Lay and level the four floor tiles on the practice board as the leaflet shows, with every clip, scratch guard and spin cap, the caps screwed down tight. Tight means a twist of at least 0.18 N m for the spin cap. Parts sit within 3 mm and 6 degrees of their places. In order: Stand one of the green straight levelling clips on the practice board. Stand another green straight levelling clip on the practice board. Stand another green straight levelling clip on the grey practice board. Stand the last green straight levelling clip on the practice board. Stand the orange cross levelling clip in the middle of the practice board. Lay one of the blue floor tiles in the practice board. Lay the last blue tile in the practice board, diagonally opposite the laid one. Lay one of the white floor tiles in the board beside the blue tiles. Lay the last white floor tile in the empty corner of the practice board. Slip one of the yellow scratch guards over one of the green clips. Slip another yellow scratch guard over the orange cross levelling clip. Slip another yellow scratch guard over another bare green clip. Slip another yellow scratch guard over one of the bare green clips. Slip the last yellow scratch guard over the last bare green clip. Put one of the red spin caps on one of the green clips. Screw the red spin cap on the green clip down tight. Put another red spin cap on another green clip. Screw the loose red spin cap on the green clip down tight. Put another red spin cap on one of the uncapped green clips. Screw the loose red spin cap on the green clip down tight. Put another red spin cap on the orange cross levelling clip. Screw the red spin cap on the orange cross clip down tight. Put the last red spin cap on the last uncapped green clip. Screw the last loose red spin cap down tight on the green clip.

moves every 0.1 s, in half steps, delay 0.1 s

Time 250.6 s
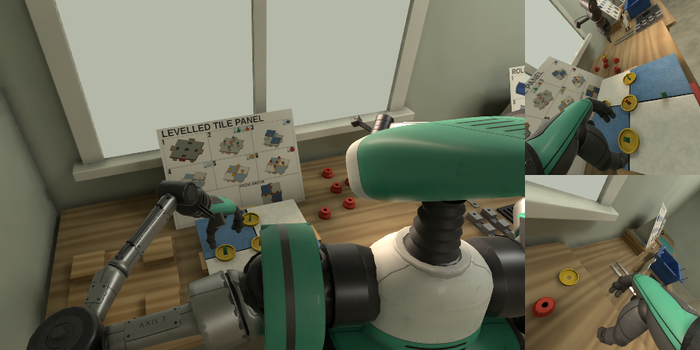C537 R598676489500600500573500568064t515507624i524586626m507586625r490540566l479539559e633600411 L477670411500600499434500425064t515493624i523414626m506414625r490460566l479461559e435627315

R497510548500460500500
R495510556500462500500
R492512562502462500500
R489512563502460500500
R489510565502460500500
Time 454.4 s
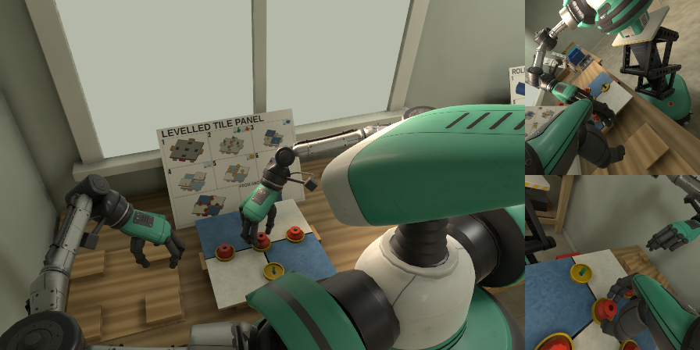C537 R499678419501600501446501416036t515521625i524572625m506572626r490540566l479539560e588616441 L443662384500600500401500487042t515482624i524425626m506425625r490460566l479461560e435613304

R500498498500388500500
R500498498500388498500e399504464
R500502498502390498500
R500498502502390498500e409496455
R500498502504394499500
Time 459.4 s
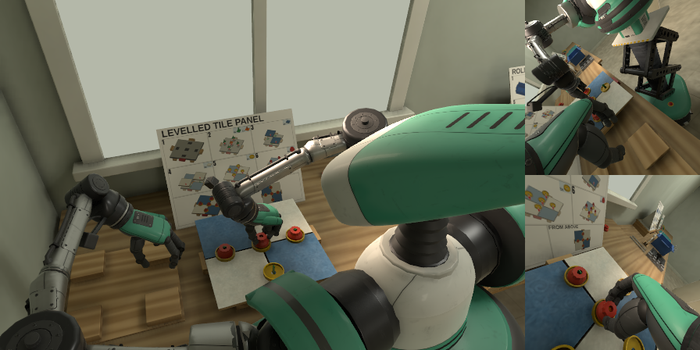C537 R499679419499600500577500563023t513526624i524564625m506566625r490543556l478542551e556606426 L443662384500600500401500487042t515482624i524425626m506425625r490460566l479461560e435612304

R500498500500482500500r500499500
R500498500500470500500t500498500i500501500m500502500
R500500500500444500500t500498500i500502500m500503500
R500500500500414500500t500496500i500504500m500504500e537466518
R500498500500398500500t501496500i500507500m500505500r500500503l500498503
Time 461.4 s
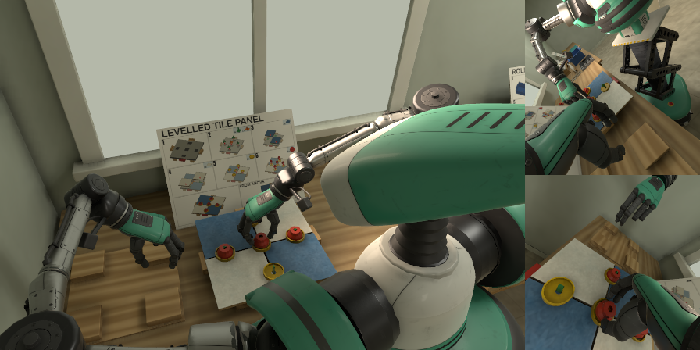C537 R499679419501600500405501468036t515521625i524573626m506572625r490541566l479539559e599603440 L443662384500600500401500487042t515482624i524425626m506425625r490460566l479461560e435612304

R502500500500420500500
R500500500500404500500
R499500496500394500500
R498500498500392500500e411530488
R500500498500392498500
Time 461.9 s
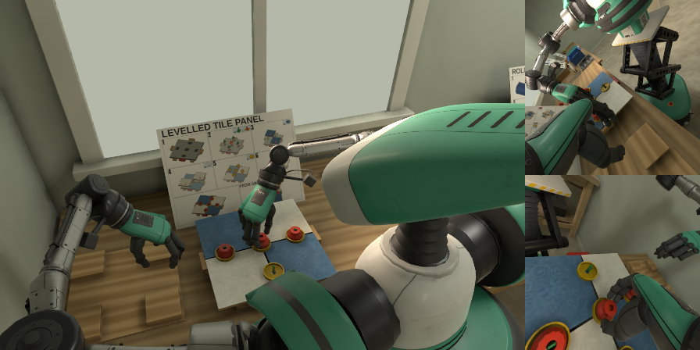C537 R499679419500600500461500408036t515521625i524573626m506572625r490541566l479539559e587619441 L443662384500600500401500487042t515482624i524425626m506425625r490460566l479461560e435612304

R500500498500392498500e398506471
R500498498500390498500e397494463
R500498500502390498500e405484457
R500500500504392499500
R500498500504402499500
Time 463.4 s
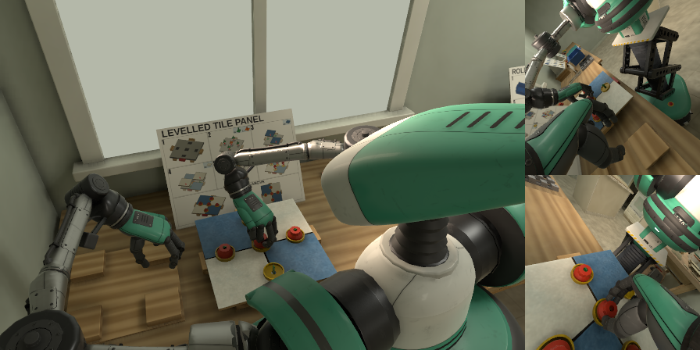C537 R499679419500600500572500430025t515526625i524565626m506567626r490541566l479539559e559618429 L443662384500600500401500487042t515482624i524425626m506425625r490460566l479461560e435612304

R500500500500550500500t500505499i500497499m500498499
R500502502500586500500t501513497i499496498m500495498r500500498l500501498e558504534
R502502502500606500500t502519495i498493497m500492497r500500497l501500497
R500502502500610500500m500490496l501500497e594498541
R500502502500610502500t503517495r500500497l501500498
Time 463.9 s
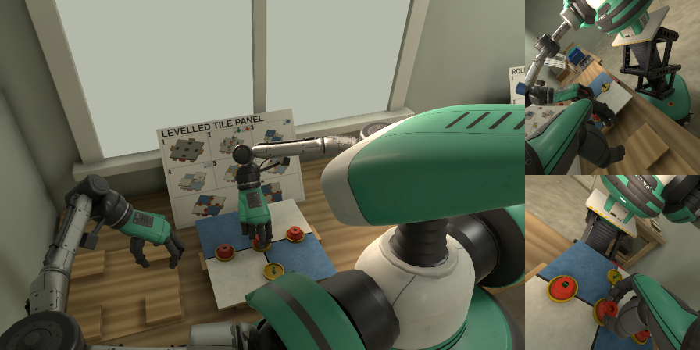C537 R499679419501600501507500400023t514528624i524564626m506568626r490541563l479539557e574619437 L443662384500600500401500487042t515482624i524425626m506425625r490460566l479461560e435613304

R500502502502610502500i498491497r500500497l500500498e602488529
R499502504502610502500l500500498
R499502504502608502500r500500497l500500498e587464511
R501502504500600502500
R501502506502590500500r500501497l500501498e544432496
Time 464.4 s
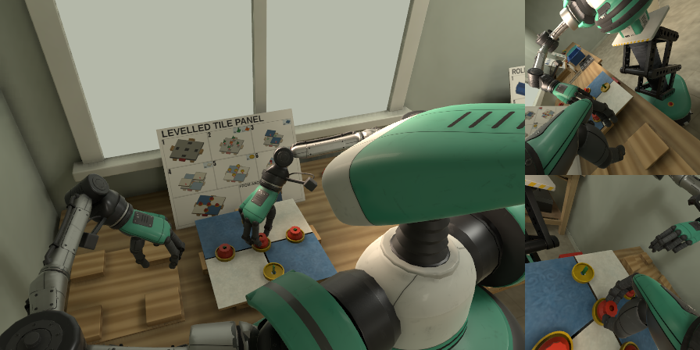C537 R499679419501600500422500437023t515528624i524564626m507568625r490540559l479539554e597612442 L443662383500600500401500487042t515482624i524425626m506425625r490460566l479461560e435612304

R499502506502582500500
R499502506502572500500
R501502504502566500500r499501498l500501499
R501502504502564500500e497480495
R501502504500570498500e499516504 Le500502500
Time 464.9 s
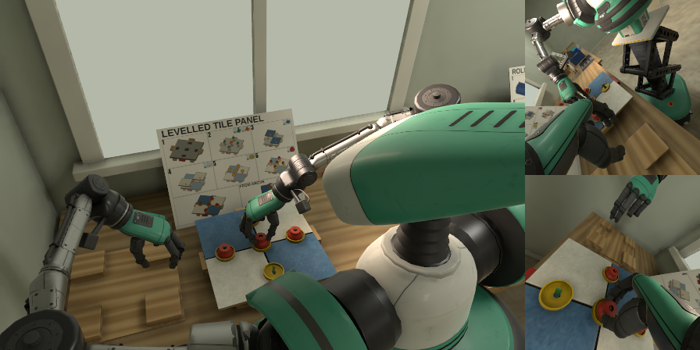C537 R499679419500600499400500498023t517528624i524564625m507567625r490542556l478541552e599598439 L443662383500600500401500487042t515482624i524425626m506425625r490460566l479461560e435612304

R501502504500582498500
R501502504502592500500
R501502504502602500500e440506496
R501502504500608500500t499517495m499492498r500501500l500501499
R501502504500610498500e407506484
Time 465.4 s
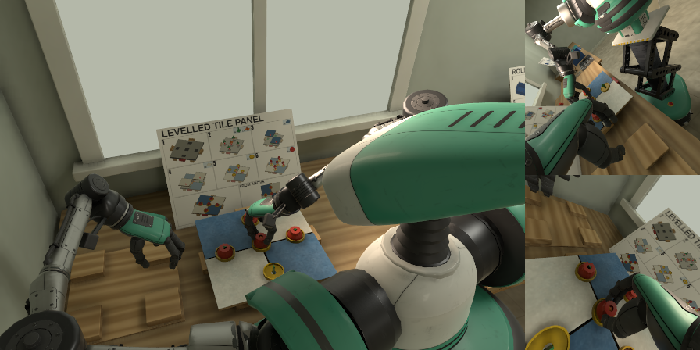C537 R499679419499600499432500573022t517528624i524564625m507566625r490542556l478541551e588602439 L443662383500600500401500487042t515482624i524425626m506425625r490460566l479461560e435613304

R501500504500610498500
R502500502500610498500e404516471
R504502503500610498500t499518495i499493498
R504502501500610498500
R504502501498610498500e435530469
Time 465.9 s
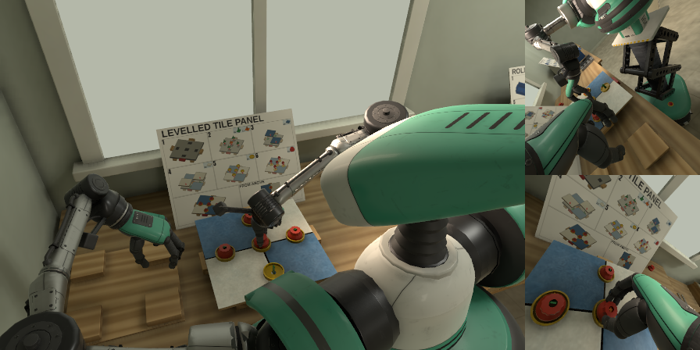C537 R499679419498600500524500597022t514527624i523562625m506566625r490543556l478542551e566607432 L443662383500600500401500487042t515482624i524425626m506425625r490460566l479461560e435613304

R504502499498610498500e440506464
R504500499500590500500e454484466
R502500498500548500500
hold
hold
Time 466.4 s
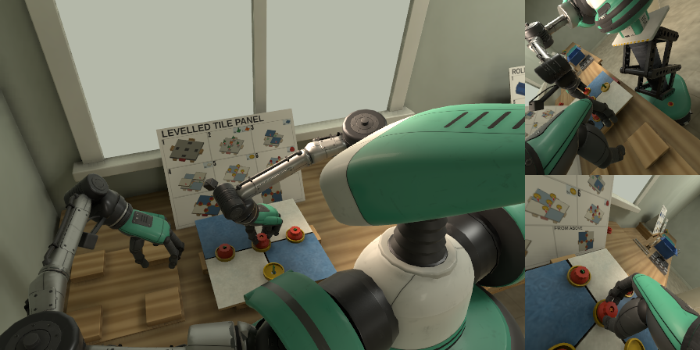C537 R499679420499600501575500566022t513527624i523562625m506566625r490543556l478542551e556607426 L443662384500600500401500487042t515482624i524425626m506425625r490460566l479461560e435613304

R502500498498500500500t503518495
R502500498498498500500t502510498i500497499m500496499
R502500498498494500500t500501500i500499500m500499500
R500498498498484500500t499499500i500501500m500501500
R500496498498472500500t499499500i500502500m500502500
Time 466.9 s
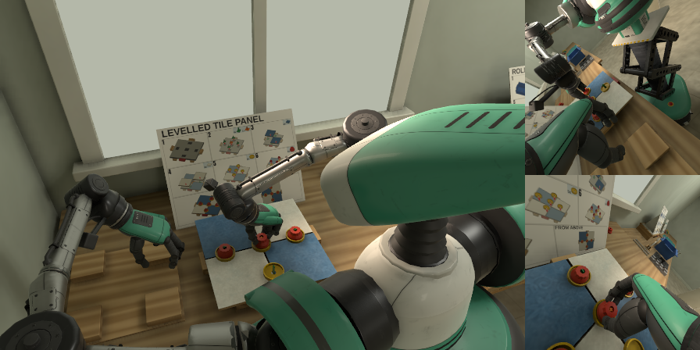C537 R499679419500600501572500570024t514525625i524563625m506566626r490543556l478542551e557607426 L443662384500600500401500487042t515482624i524425626m506425625r490460566l479461560e435613304

R500496498498452500500t499498500i500502500m500503500e517476507
R500498500500424500500t500498500i500503500m500503500
R500498500500404500500t500495499i500507500m500505500r500498502l500499501
R502498500500394500500t501496500r500499504l501498505e560466526
R500498502500394500500t501498500m500502500r500497505l501498504
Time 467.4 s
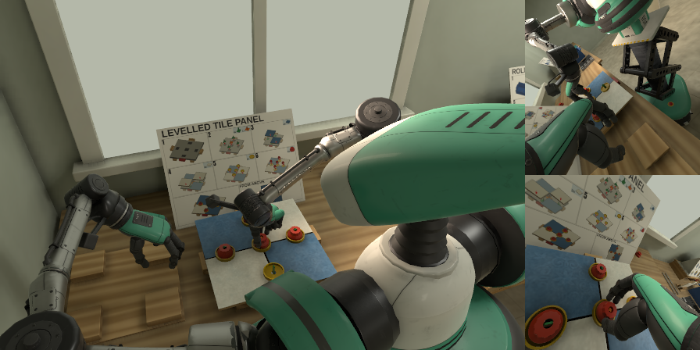C537 R499679419500600500510500600036t514521624i524570625m506572625r490541558l478541552e567599431 L443662384500600500401500487042t515482624i524425626m506425625r490460566l479461560e435613304

R500500502500394500500r500499506l501498506e580474528
R500500500500394500500t501501500
R500498498498394500500r500501503l500500504e591490524
R500498500498394500500r500500502l500500502
R500500500498392502500r500500502e579496512
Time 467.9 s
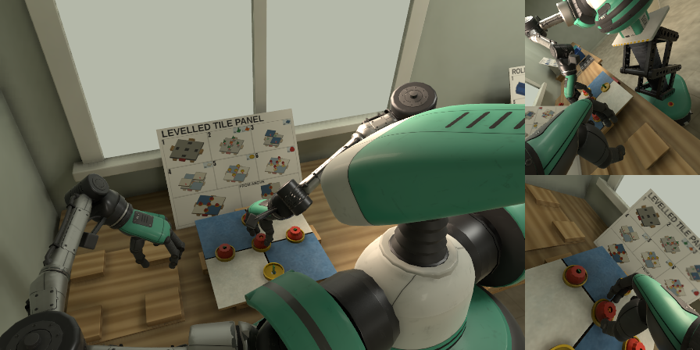C537 R499679419501600500424501564036t515521625i524572625m506572625r490541565l478539559e588595438 L443662384500600500401500487042t515482624i524425626m506425625r490460566l479461560e435613304

R502500500498402502500
R500498502498420502500e530474494
R498498502498436502500
R498498502500442500500
R497498504500442500500e512536513
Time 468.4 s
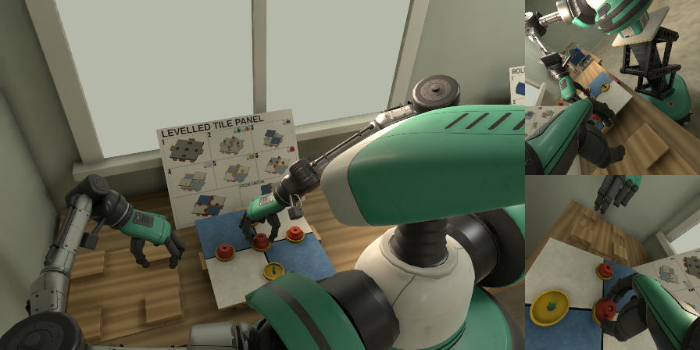C537 R499679419501600500400501498036t515521625i524572625m506572625r490540566l478539559e596592437 L443662384500600500401500487042t515482624i524425626m506425625r490460566l479461560e435613304

R500500502498440500500e524580523
R502500500498440502500e520600524
R502502500500434502500e509598516
R502502500500418500500
R500500498500402498500
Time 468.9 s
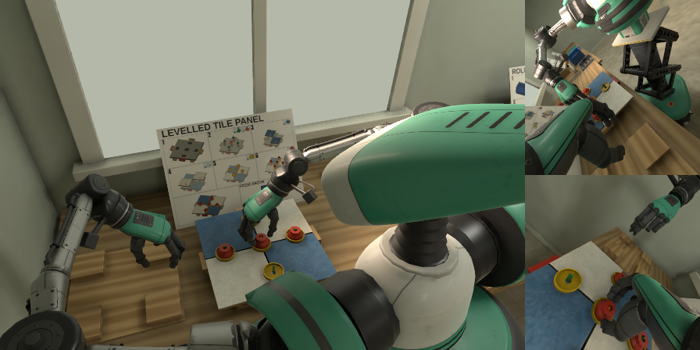C537 R499679419501600500419501442036t515521625i524572625m506572625r490540566l478539559e598613442 L443661384500600500401500487042t515482624i524425626m506425625r490460566l479461560e435612304

R499500496500392500500
R498500498498390500500
R500500500500392500500e400514480
R500500500500392500500
R500498500502392498500e401492464
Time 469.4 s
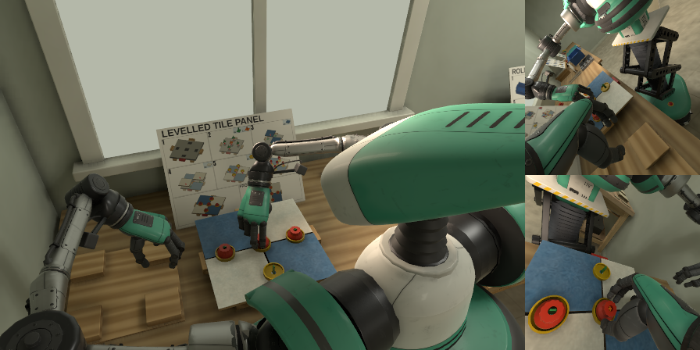C537 R499679419500600500502500400036t515521625i524572625m506572625r490540566l478539559e576621438 L443662384500600500401500487042t515482624i524425626m506425625r490460566l479461560e435613304

R500498498502392498500e407482457
R500498500504392499500
R500498500504406499500
R502500500505444497500
hold
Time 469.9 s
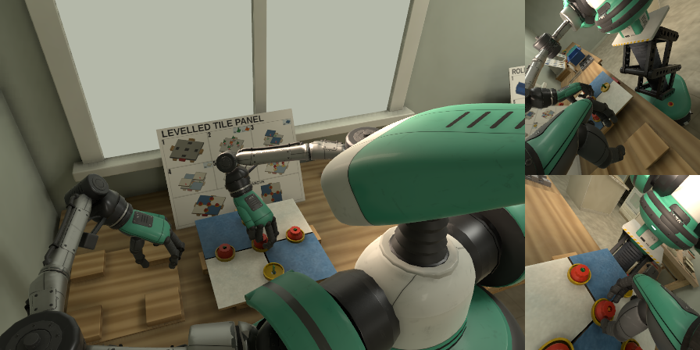C537 R499679418500600499574500433036t515521625i524572625m506572625r490540566l478539559e559619429 L443662384500600500401500487042t515482624i524425626m506425625r490460566l479461560e435613304

hold
R500500502
R500500500500500500500
hold
hold
R500500500502502500500t500505500i500496500m500496500
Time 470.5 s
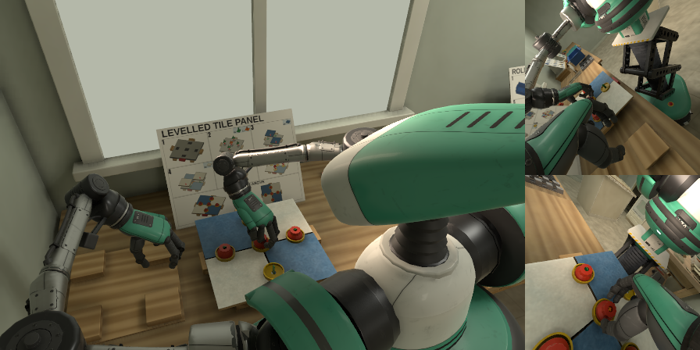C537 R499679419500600500575500434036t515521625i524572625m506572625r490540566l478539559e558619428 L443662384500600500401500487042t515482624i524425626m506425625r490460566l479461560e435613304

R500502500502504500500t500506500i500495500m500495500
R500502500500506500500i500495500m500495500
R500502500500506500500t500505500i500495500m500495500e502496502
R500500500500508500500t500500499i500495500m500495500e504494503
R500500500500516500500t500501500i500499500m500499500e509498506
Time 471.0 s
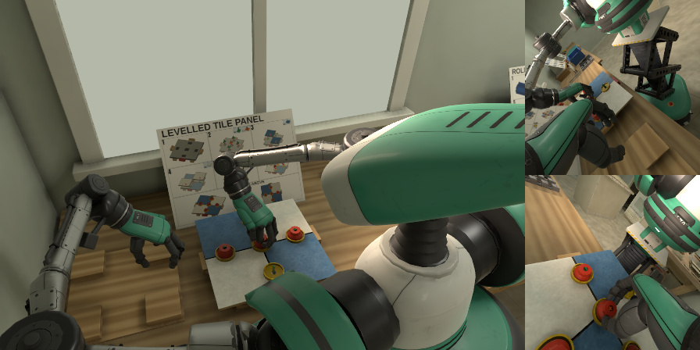C537 R499679419500600501572500431026t515526625i524566626m506567626r490540566l478539559e559618429 L443662384500600500401500487042t515482624i524425626m506425625r490460566l479461560e435613304

R500502500500550500500t501508498i499497499m500497498r500500499
R500502502500586502500t502516496i499495498m500495497r500500497l501501498
R502500502500606502500t502520495i499493498m500492497e581504543
R502500502500610500500t503518495m500491497r500500497l501501497
R502502500500610500500i499492498r500500497e599492536
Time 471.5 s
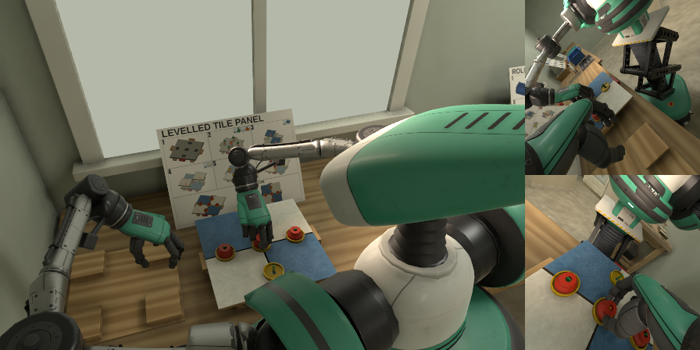C537 R499679419501600501517501402023t513528624i524565625m506567625r490540563l479540557e574620437 L443662384500600500401500487042t515482624i524425626m506425625r490460566l479461560e435612304

R502502500500610502500m500490496l500500498
R502502502500610502500r500500497l500500498e600480522
R502502502500608502500
R502502502500598500500r500501497l500501498
R502502500502588500500e543438498
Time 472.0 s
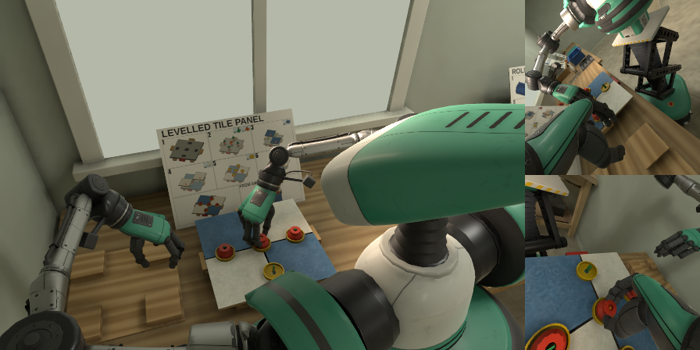C537 R499679419501600500428501430023t514528624i524565625m507567625r490540559l479540554e596614442 L443662384500600500401500487042t515482624i524425626m506425625r490460566l479461560e435613304

R500502500502580500500r500501498l500501498
R500502502502572502500e504420489
R502502500500566500500e498444489
R502502500500564500500m499491497r500501499l500501499e501486496 Le500500500
R502502500500572498500e499518504 Le500502500
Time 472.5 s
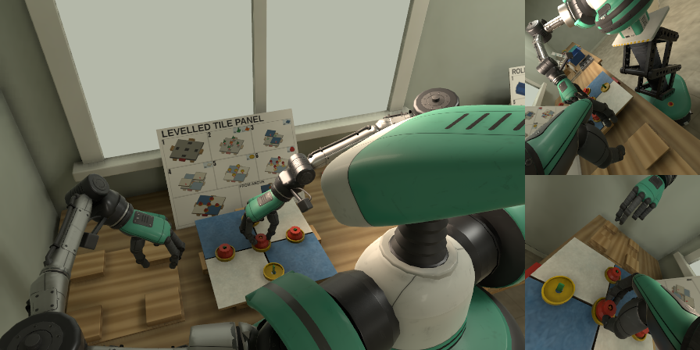C537 R499680419501600499400501490023t515528624i524565625m507566625r490541557l478541552e599600440 L443662384500600500401500487042t515482624i524425626m506425625r490460566l479461560e435613304

R502502500500582500500
R500502502502592500500
R500502500502602500500
R498502500502608500500m500493498r499501499e414504489
R498502500500610498500
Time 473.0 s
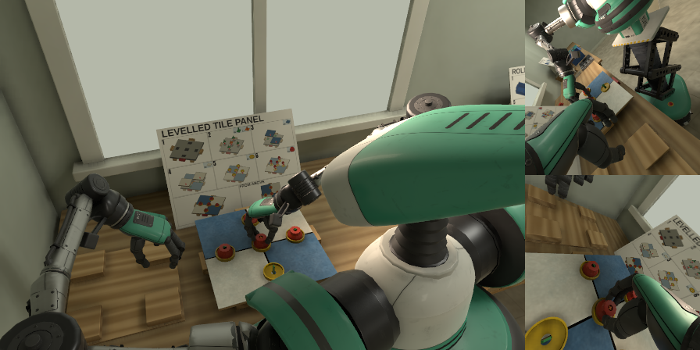C537 R499680419499600499424500565023t515527624i524565625m506565625r490542556l478542551e589604440 L443662384500600500401500487042t515482624i524425626m506425625r490460566l479461560e435613304

R500500500500610498500
R500502500500610498500e403522473
R500502500500610498500
R500502500500610498500e423528468
R500502500498610498500e428516463
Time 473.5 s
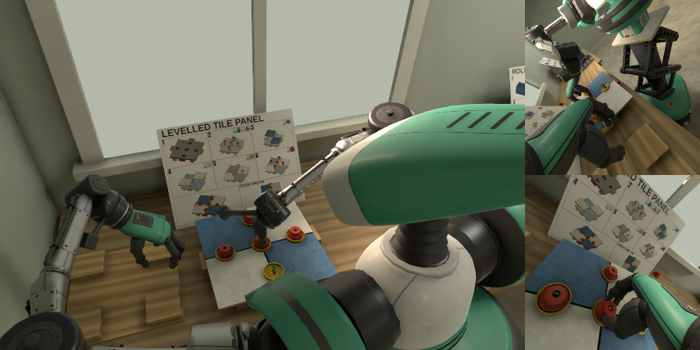C537 R499680419498600500512501599023t514527624i524564625m506565625r489543556l478542551e567609433 L443662383500600500401500487042t515482624i524425626m506425625r490460566l479461560e435613304

R500502500498610498500t505518495e433494458
R500500500500590498500e450482464
R500500500500548500500
hold
R502500502498502500500
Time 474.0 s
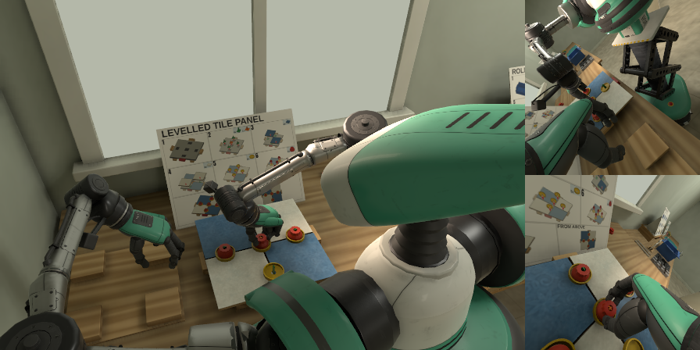C537 R499680419499600501574500568023t514527624i524564625m506565625r489543556l478542551e557608427 L443662383500600500401500487042t515482624i524425626m506425625r490460566l479461560e435613304

hold
hold
R500500500500500500500
hold
hold
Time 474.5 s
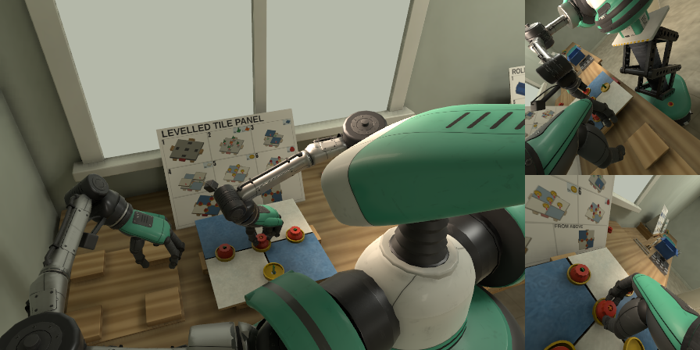C537 R499680419499600501574500567023t514527624i524564625m506565625r489543556l478542551e557608426 L443662384500600500401500487042t515482624i524425626m506425625r490460566l479461560e435613304

hold
R500500502498494500500t503512497i499495498m500496499
R500498502498488500500t501503500i500499500m500499500
R500496502498478500500t500499500i500501500m500501500
R500492502498464500500t500499500i500501500m500502500
R500492500500434500500t500498500i500502500m500503500
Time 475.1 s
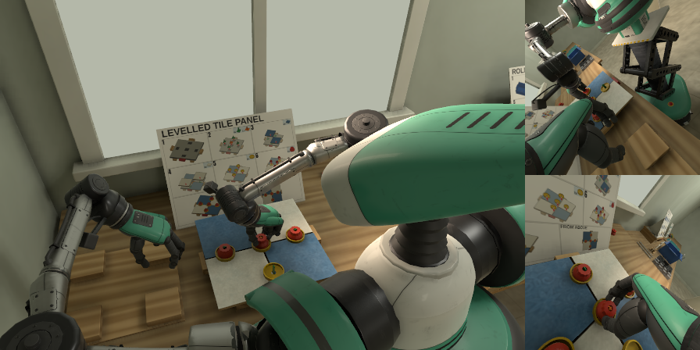C537 R499680419499600500566500575026t514525625i524566626m506565625r489543556l478542551e558606428 L443662384500600500401500487042t515482624i524425626m506425625r490460566l479461560e435613304

R500496500500408500500t500498500i500503500m500503500e545464521
R500498500500396500500t500496500i500506500m500505500r500499502l500499501
R500498500500394498500r501497503l501497503e568466528
R500500500500394500500r500498506l500499503
R500500500500394500500t501500500i499501500r500499504l501499505e584480527
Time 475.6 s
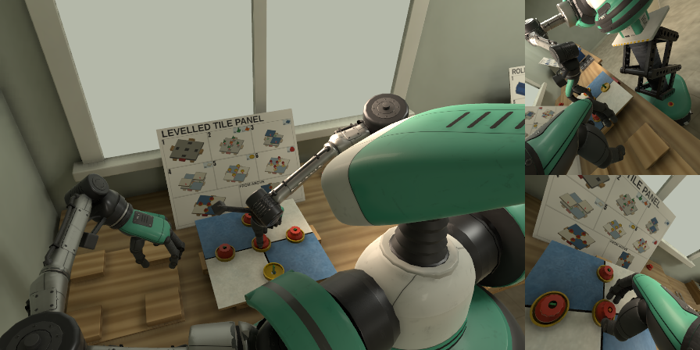C537 R499679419500600500486500599035t514521625i524571625m506571625r490541558l478540553e574598434 L443662384500600500401500487042t515482624i524425626m506425625r490460566l479461560e435613304

R500500500500394500500l501499504
R500498500500394500500r500500502l501499504e592490520
R502500500498394500500r500500502
R500500500498398500500r500500502l500500502e568494507
R500500500498414500500r500500502e537480497
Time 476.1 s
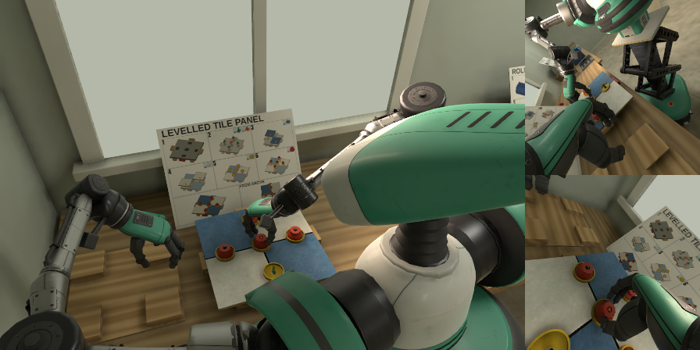C537 R499679419501600500411501545036t515521625i523572625m506572625r490540563l479539559e594596438 L443662384500600500401500487042t515482624i524425626m506425625r490460566l479461560e435613304

R500498502498430502500r500500502
R498496502498440502500r500500502
R498498502498442502500
R498498502500442500500e517550518
R500500502500440500500
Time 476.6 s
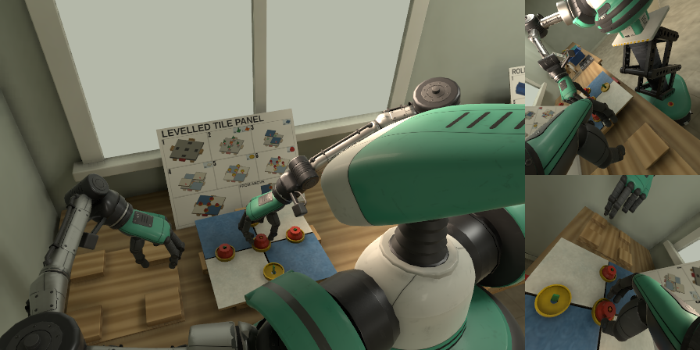C537 R498679419501600500401501485036t515521625i523572625m506572625r490540566l478539559e598597439 L443662384500600500401500487042t515482624i524425626m506425625r490460566l479461560e435613304

R502502500498436500500
R502502500498424500500
R500500498500412500500e462562505
R500500498500402500500
R500500498500396500500e422534491
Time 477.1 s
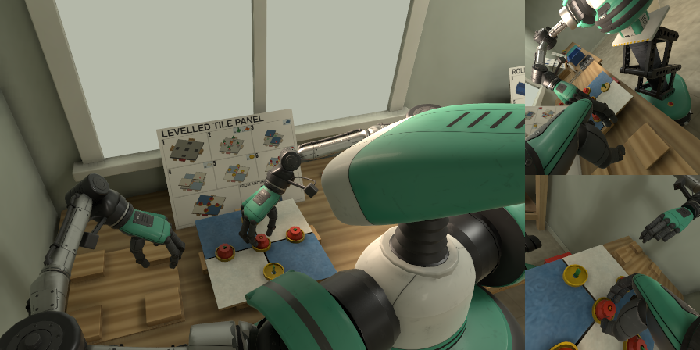C537 R499679419501600500432501427035t515521625i523572625m506572625r490540566l478539559e592614441 L443662384500600500401500487042t515482624i524425626m506425625r490460566l479461560e435613304

R500500498500392500500
R500498498500392500500e403512475
R500500498500392498500
R500500500502392498500e404498460
R500500500502394498500
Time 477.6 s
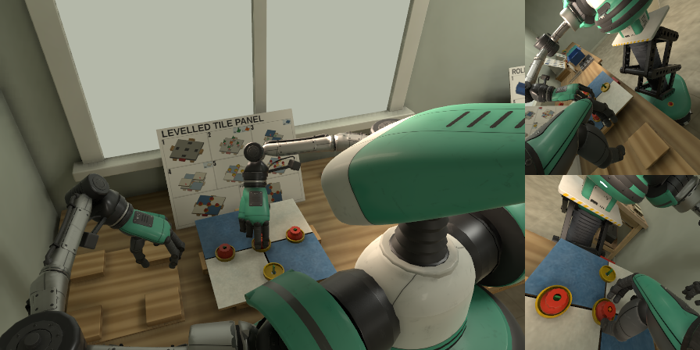C537 R499679419500600499522500402035t515521625i523572625m506572625r490540566l478539559e569618435 L443662384500600500401500487042t515482624i524425626m506425625r490460566l479461560e435613304

R500498500502394498500e423490456
R500498500504424499500
R500498502504466499500
hold
R502500502502498498500
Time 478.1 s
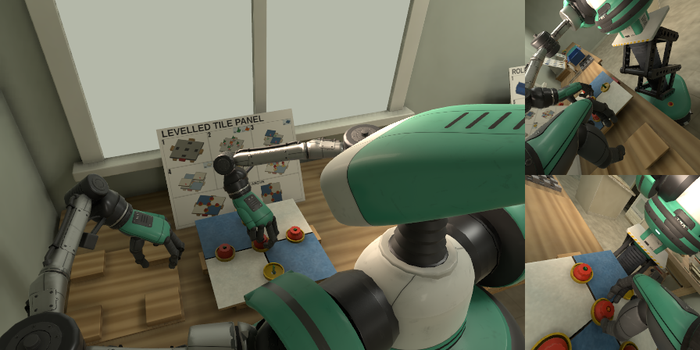C537 R499679418500600500575500434035t515521625i523572625m506572625r490540566l478539559e558617428 L443662384500600500401500487042t515482624i524425626m506425625r490460566l479461560e435613304

hold
R500500500t500502500i500499500
R500502500502502500500t500505500i500495500m501496501
R502504500500504500500t500505500
R502506500500506500500t500505500i500495500m500496500
